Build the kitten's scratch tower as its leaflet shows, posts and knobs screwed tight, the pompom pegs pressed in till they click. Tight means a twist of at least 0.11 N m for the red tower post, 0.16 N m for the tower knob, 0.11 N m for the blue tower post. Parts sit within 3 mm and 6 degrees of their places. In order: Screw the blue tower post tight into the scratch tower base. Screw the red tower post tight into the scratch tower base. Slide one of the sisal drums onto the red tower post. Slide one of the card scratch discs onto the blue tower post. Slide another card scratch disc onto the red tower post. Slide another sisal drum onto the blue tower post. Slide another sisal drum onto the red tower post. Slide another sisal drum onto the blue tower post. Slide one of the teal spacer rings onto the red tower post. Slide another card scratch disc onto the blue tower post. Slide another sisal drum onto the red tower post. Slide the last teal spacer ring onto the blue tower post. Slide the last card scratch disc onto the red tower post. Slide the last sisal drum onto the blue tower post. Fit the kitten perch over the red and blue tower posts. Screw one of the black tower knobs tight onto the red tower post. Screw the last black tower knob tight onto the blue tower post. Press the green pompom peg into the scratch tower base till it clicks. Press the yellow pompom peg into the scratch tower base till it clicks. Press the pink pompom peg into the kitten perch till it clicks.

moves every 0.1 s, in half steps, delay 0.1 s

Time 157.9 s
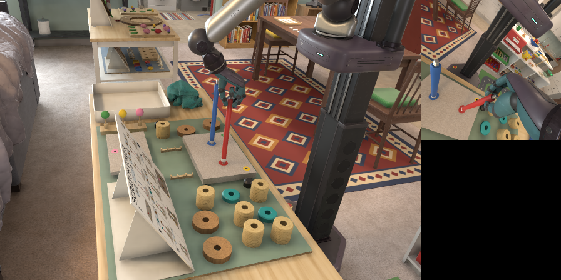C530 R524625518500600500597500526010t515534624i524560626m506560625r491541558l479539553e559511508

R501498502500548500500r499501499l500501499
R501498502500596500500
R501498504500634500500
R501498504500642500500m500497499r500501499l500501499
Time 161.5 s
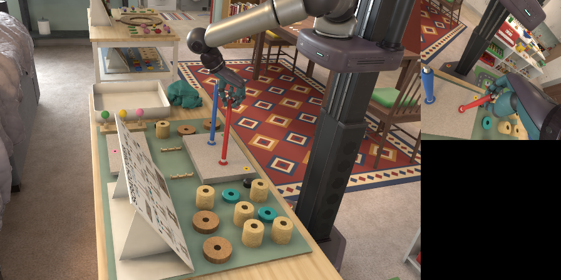C530 R524625518501600500599500512011t515534624i525561627m506559624r490542556l478541551e572534490

R501500504500486500500t500494500i500508500m500507500r500500501l500500501
R501500504500442500500t500492500i499507499m500508501r500500503l500499503
R501500502499398502500t500495500i500504499m500505501r500499503l501497504e567512466
R504498501500368500500i500500499r500498507l501498505
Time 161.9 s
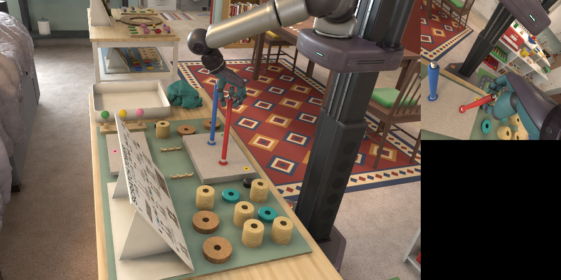C530 R524625518501600500596499529025t515527624i524568626m506566625r490542558l478541553e573534490

R504498501500358500500i500499500l500499503e615508456
R503498503500354500500r500500504l500500502
R503498503502354501500r500500502l500500502
R503498503502354501500r500500502
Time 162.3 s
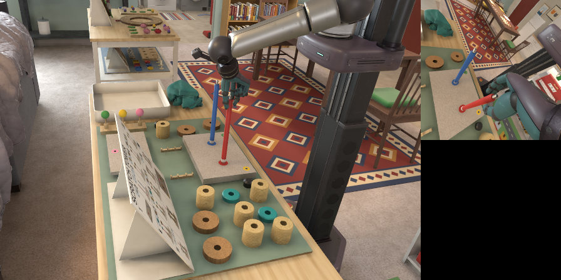C530 R524625518500600499544500590026t515526624i524568626m506567625r490541564l478539557e590535483

R503498503502354501500l501500502e622466493
R503498505501354502500
R503496505501356502500
R503496505501360502500l500500501
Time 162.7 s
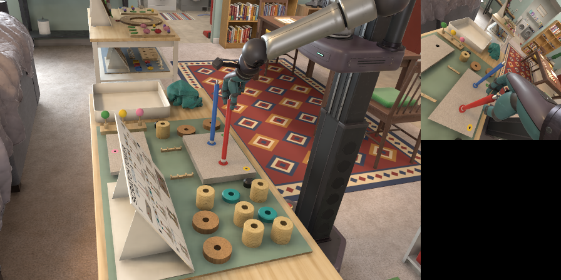C530 R525626518501600500461501592026t515526624i524568626m506567625r490540566l479539559e610528481

R502498507501364502500
R502500509501368502500
R500498506499368502500e323356620
R499494502498370501500
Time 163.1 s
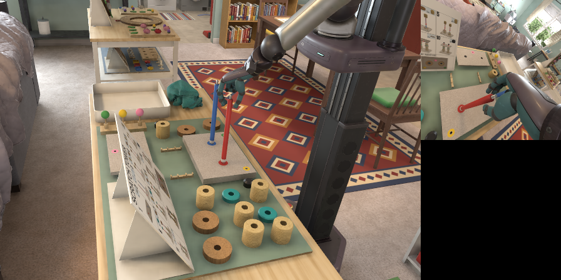C530 R525626520501600501407500536026t515526624i524568626m506567625r490540566l479539560e603507490

R501494496496370501500
R503494495496372501500
R505496495496374499500e375478618
R504496499496376499500
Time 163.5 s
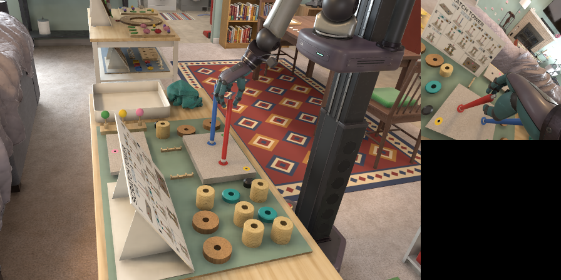C530 R524625519499600502408500462026t515526624i524568626m506567625r490540566l479539560e574492512

R502498501496376499500e414502591
R501498504496376499500
R501498504497370497500e444524545
R503498505499364498500
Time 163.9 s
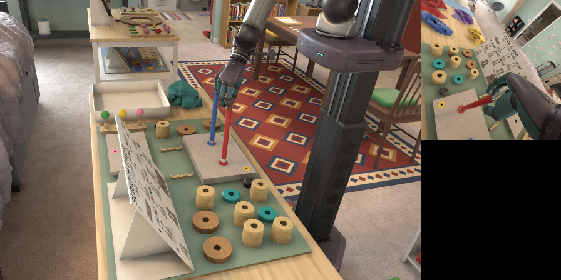C530 R524625518499600500457499410026t515526624i524568626m506567625r490540566l479539560e559491527

R502500507501358498500
R502500507501356498500
R502500507501354498500
R503500505501354498500
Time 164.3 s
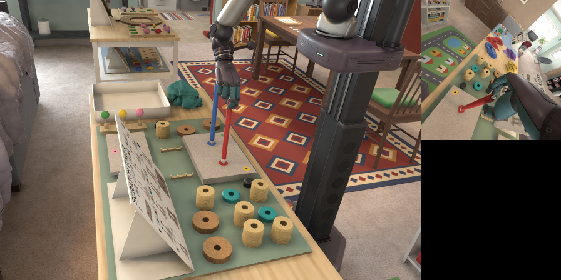C530 R524625518499600499538500407026t515526624i524568626m506567625r490540566l479539560e553497529

R501500502502354499500
R501498502502356499500
R501498502502356499500
R501498502501358498500t500504500i500496500m500497500e543542416
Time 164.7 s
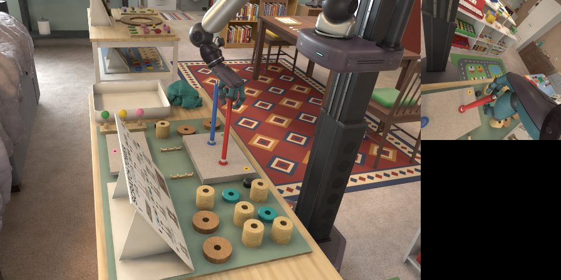C530 R524625518500600499595500468026t515526624i524568626m506567625r490540566l479539560e552505521

R499498502501394498500t500505500i500494500m500490500e548536422
R500498500502440499500t500505500i500494500m500495500
R499498502502478501500t500504500i500494500m500495500
Rt500504500i500495500m500497500
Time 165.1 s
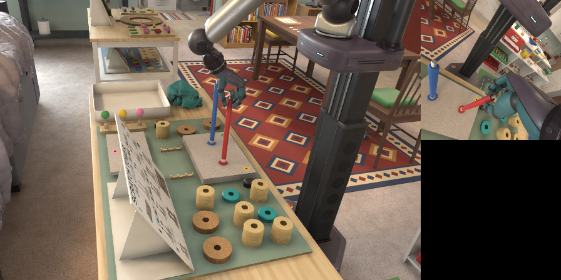C530 R524625518501600500597499524015t515531624i524562626m506561625r490540566l479539560e558510509

Rt500504500
Rt501502499m500499499
R501500502t501507498i499495498m500497498r500500498l500501498
Rt502513496i498493497m500494497r500500497l501500497
Rt501512496l501500497
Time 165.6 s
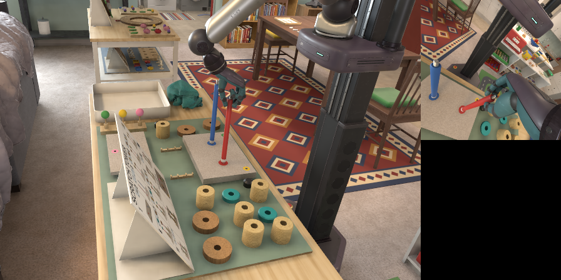C530 R524625518500600500597499526011t515533624i524559626m506559625r490541565l478539559e559511508

Rt501508497i499495498m500496498r500500497l501501497
Rr500500497l501501497
hold
Rr500500497l500500498
hold
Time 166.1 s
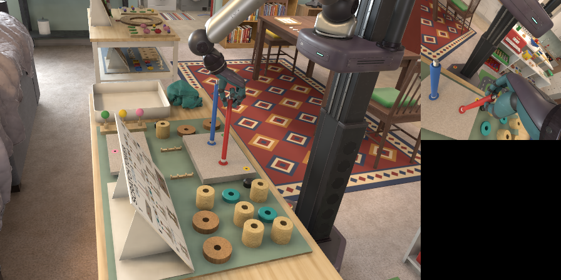C530 R524625518500600500597499526011t515533624i524559625m506559625r490540560l479540554e559511508

Rr500501497l500500498
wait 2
R501498504500548500500r499501498l500501499
R501498504500596500500
R501498504500632500500
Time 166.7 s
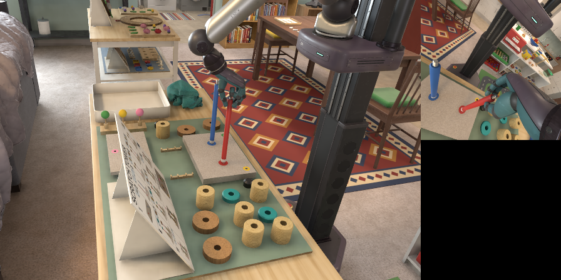C530 R524625518500600500598500521011t515533624i524559625m507559625r490541557l479540552e558511509

R501498504498642501500t502510497r500501499l500501499
R501498504498644501500t503511497i499494498m499495498
R501498502498646501500t503513497m499494498
R501498502498646499500r500501500
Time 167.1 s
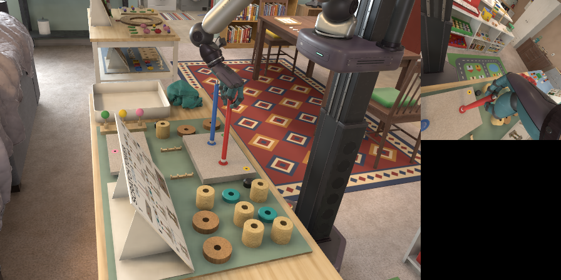C530 R524625519500600500583500444010t514534624i524559625m506559625r490542556l478542551e553506517

R503498503500646500500t503512496i498493498
R503498503500644500500
R503498503500644500500
R503498503499640502500e540460498
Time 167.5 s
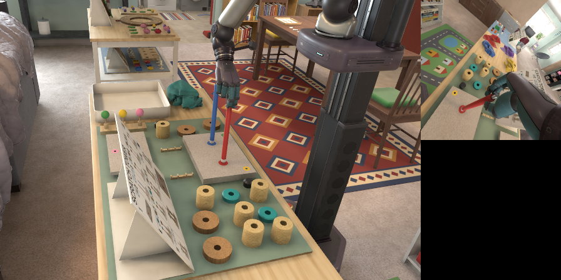C530 R524625519500600500511500401009t515534624i524559625m506558625r490543556l478542551e555498524

R503498503499636502500
R503498503500630500500e565482449
R503498503500628500500
R501498502502626501500
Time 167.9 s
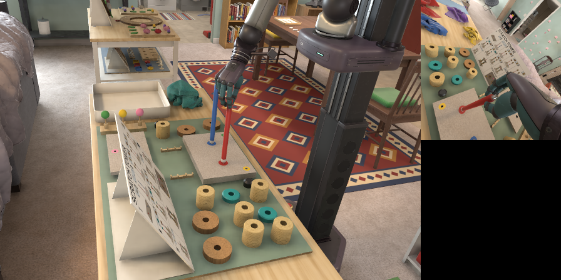C530 R524625519500600499435500424009t515534624i524559625m506558625r490543556l478542551e562492521

R501498502501628502500
R501500502503630503500e650538381
R501500502502634501500t501511497i499494498m500498499
R501500502502636501500t500509497i499495498m501500500
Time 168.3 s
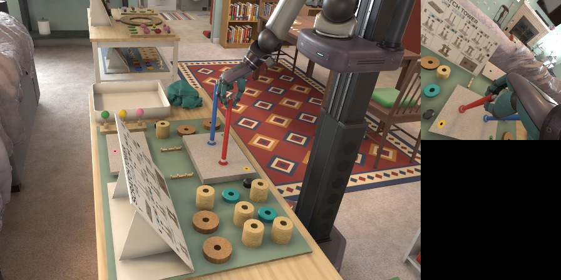C530 R524626519500600500401500489009t516533624i524559626m506557624r490543556l478542551e581493506

R502498499499636502500t500511497i499494498e686654378
R501498496499636502500t500513496i498493497m500499499
R499498496501638502500m500496498
R496498499502642501500t503512496
